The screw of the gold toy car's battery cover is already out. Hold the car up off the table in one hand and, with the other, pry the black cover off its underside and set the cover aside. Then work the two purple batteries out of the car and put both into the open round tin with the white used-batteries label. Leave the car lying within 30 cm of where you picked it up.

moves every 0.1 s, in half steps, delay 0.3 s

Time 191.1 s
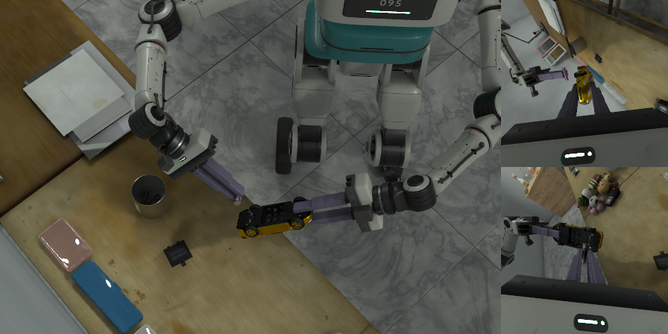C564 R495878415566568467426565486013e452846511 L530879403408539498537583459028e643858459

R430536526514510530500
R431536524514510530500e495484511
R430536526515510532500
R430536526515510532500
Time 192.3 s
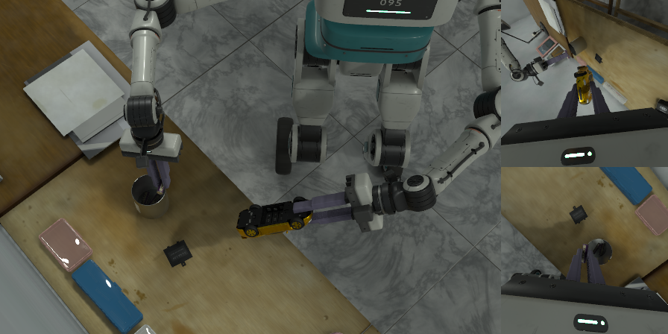C564 R449902432501599487402504519013e450842516 L530879403408539498537583459028e643858459

R493502503
hold
hold
R501514498
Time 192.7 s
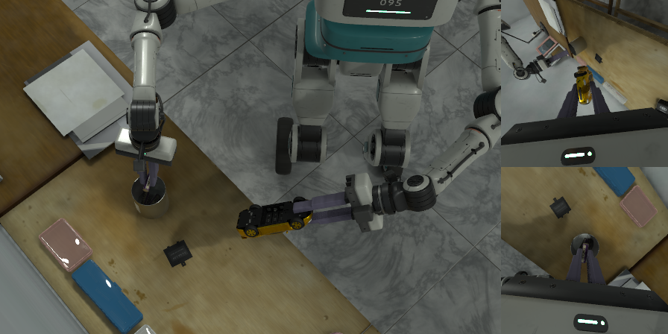C564 R443904434493599490402495521013e449842516 L530879403408539498537583459028e643858459

R499528497
R497540498
R496548495
R496550495
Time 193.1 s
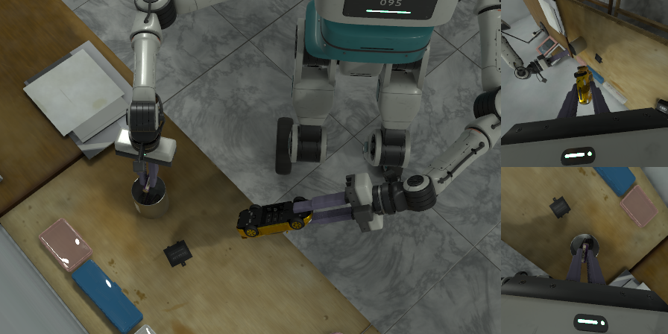C564 R443908433493599490402495521013e450843516 L530879403408539498537583459028e643858459

R496552495
R496550495
R496548495
R498540496
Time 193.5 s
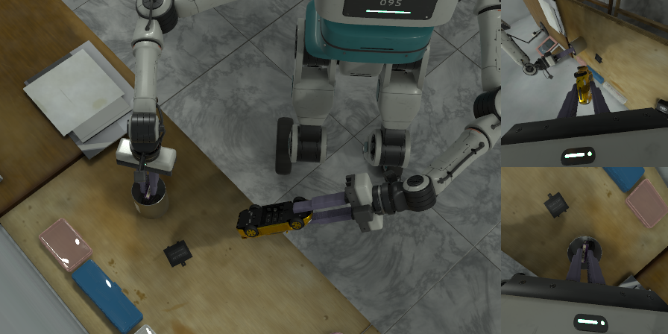C564 R442918433493599490402495521013e450846514 L530879403408539498537583459028e643858459

R499528497
R498514499
hold
hold
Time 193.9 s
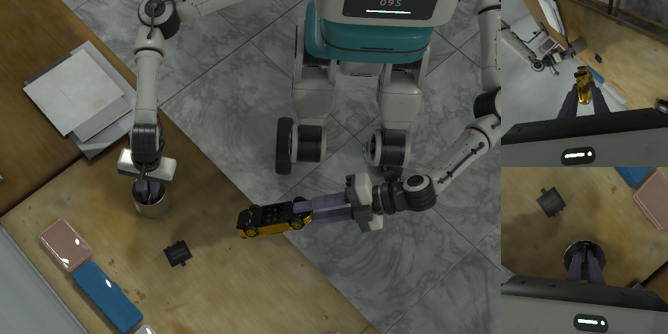C564 R442927432493599490402495521013e451849513 L530879403408539498537583459028e643858459

hold
hold
R500500500502500501510
R500500500502500501508
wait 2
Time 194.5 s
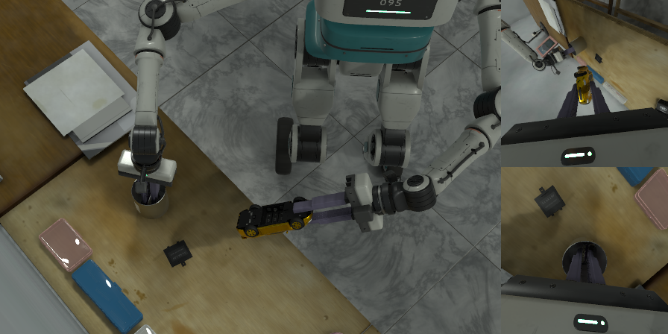C564 R442927432493599490402495521013e452849512 L530879403408539498537583459028e643858459

hold
hold
hold
hold
R500496500
